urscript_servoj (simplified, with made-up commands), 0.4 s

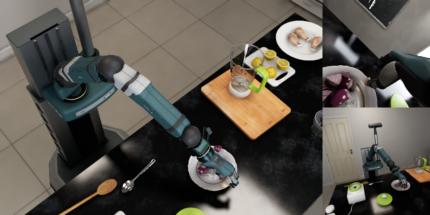R joints -13 45 73 11 4, 793 183 982, 22 9 -97, 96 16 23, 35, tips 15 21 125, 21 71 126, 4 72 125. Torso joints 600. Camera 1114 -378 2320, -44 36 -82, 66 75 -3
servoj([-0.2219, 0.7907, 1.2810, 0.1897, 0.0700])
rq_move(162)
set_thumb([0.015, 0.021, 0.125])
set_index([0.021, 0.071, 0.126])
set_middle([0.004, 0.072, 0.125])
set_torso([0.600])

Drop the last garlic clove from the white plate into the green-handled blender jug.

servoj([-0.2244, 0.7925, 1.3008, 0.1451, 0.1292])
rq_move(184)
set_thumb([0.015, 0.026, 0.125])
set_index([0.021, 0.068, 0.125])
set_middle([0.004, 0.069, 0.125])
